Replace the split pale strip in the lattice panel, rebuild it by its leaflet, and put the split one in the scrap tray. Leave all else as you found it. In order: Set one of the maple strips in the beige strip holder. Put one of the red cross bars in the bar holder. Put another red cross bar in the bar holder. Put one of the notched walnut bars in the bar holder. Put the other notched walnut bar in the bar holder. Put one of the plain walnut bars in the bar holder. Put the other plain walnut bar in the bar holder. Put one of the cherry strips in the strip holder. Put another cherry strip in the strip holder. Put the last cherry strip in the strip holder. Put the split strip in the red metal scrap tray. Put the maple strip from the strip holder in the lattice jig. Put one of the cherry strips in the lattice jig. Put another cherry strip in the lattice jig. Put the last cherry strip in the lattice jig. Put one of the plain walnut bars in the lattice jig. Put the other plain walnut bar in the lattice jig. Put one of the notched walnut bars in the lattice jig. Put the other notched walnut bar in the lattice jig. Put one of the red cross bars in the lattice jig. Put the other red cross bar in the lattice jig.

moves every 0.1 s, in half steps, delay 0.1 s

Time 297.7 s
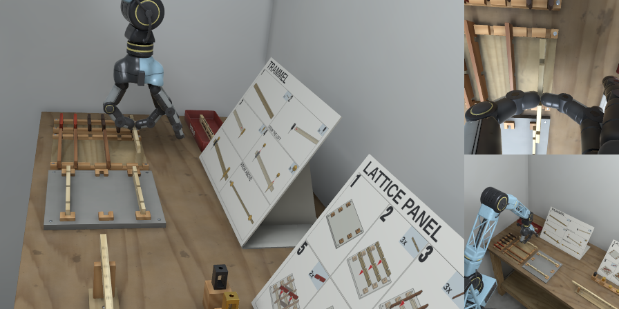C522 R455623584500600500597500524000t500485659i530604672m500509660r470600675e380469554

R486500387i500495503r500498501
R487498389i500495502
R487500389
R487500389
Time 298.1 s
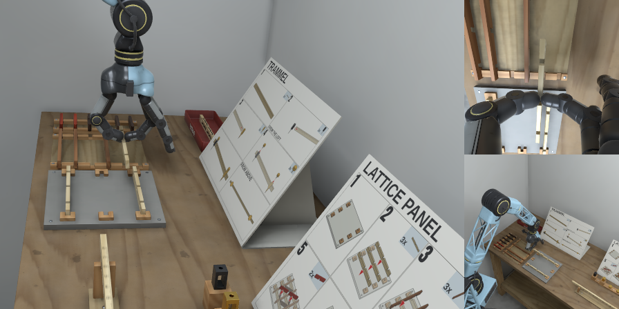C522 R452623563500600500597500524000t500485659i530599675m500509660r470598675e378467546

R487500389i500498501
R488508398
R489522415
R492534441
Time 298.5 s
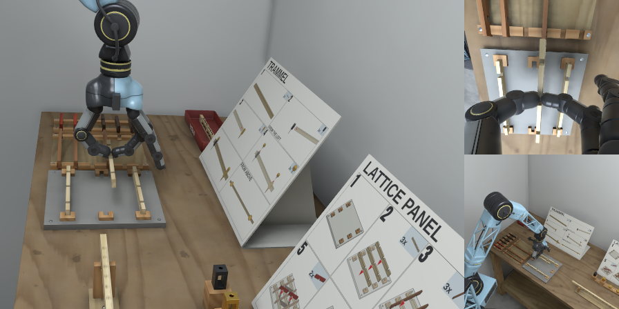C522 R449624537500600500597500524000t500485659i530595676m500509660r470598676e376466533

R497536470
R499526492
R500512500
R500502500
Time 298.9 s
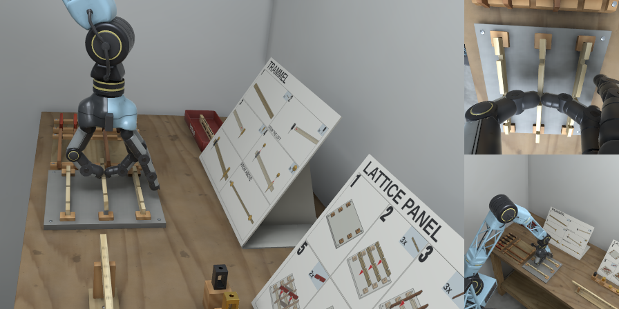C522 R449631531499600500597501524000t500485659i530594677m500509660r470597676e380469531

hold
hold
R500500498496498501500
R502502498492498503500
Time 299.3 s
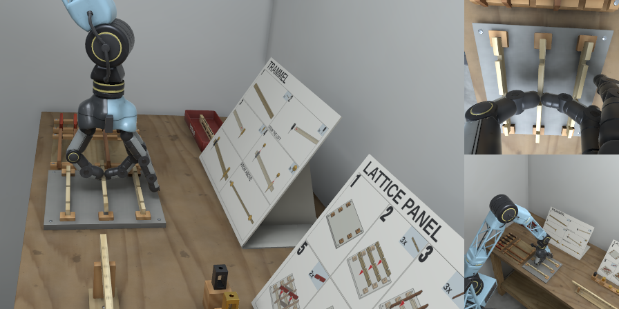C522 R449631531500600500597500524000t500485659i530594677m500509660r470597676e380469532

R502506500492498503500
R502510502
R498508500
R498506500
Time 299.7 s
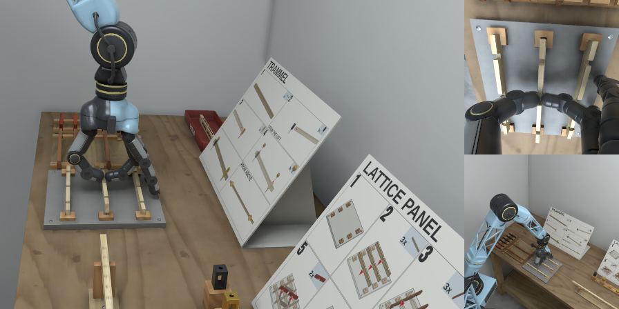C522 R449632531498600496597503525000t500485659i530594677m500509660r470597676e382470534

R498504502
R499502504
hold
R500500502502500500500
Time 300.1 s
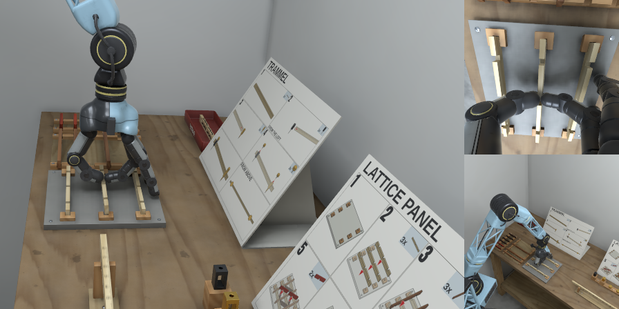C522 R449633531498600496597503525000t500485659i530594677m500509660r470597676e382470535

R500504500
R500506500504500501500
R500504500504500501500
R500506500504500501500
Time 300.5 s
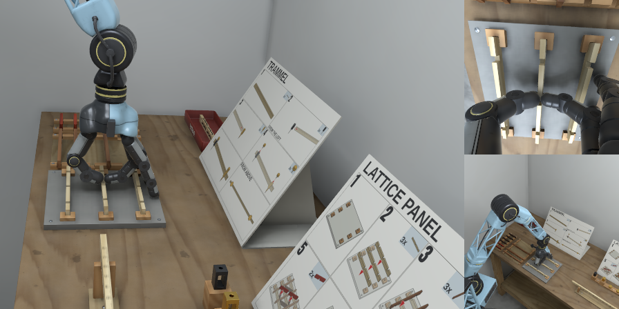C522 R449634531498600498597503525000t500485659i530594677m500509660r470597676e383470533

R502506498
R502506498
hold
hold
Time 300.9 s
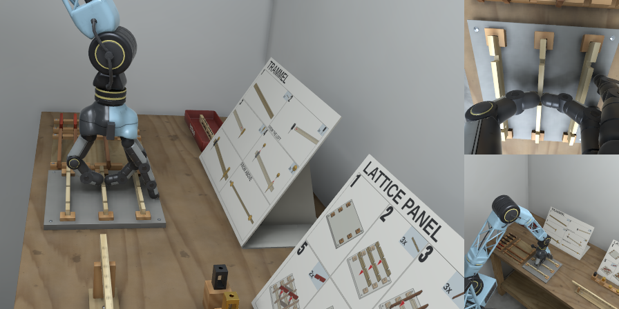C522 R449634531498600500597502525000t500485659i530595676m500509660r470597676e383471532

Rt500507495m500490494
Rt500503498m500496498
Rt500499500m500501500
R500502500
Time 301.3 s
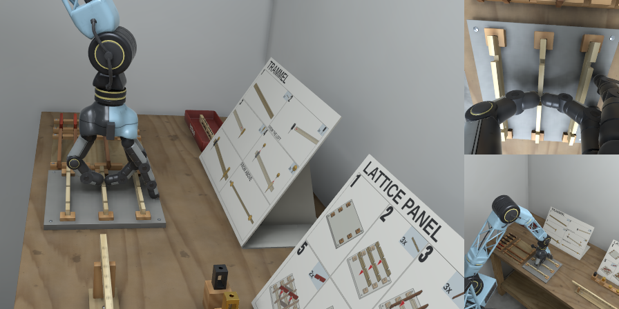C522 R449634531498600500597502525000t500485659i530595676m500509660r470597676e383471531

Rt500498500m500501500
Rm500502500
Rt500496500m500504500
Rt500494500i500507497m500508500r500507497
Ri500514492m500508500r500517490
Rt500498500i500528482r500519487
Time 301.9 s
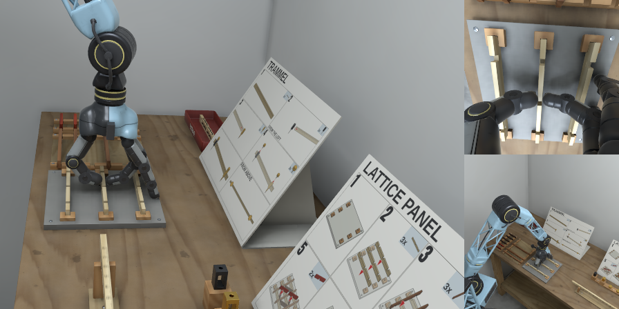C522 R449634531498600500597502525011t500480659i530598675m500515660r470602674e383471531

Ri500526482r500511492
Ri500515488r500510492
Ri500504496r500509493
Ri500502498
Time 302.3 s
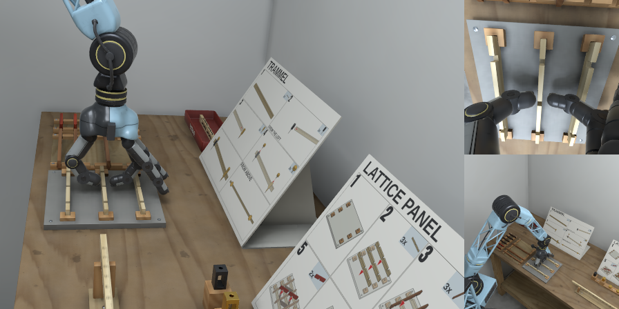C522 R449635531497600499597503525016t500479658i530623658m500519660r470617664e384471532

R500498500i500505496r500504496
R500486500t500500499
R499472504i500503497
R494460523
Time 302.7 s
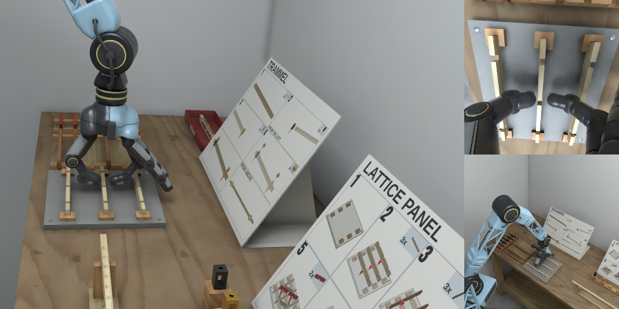C522 R449634531497600499597503525016t500479658i530624658m500519660r470623658e383471532

R490456548
R487468577500500498500r500501500
R484484596
R484496606
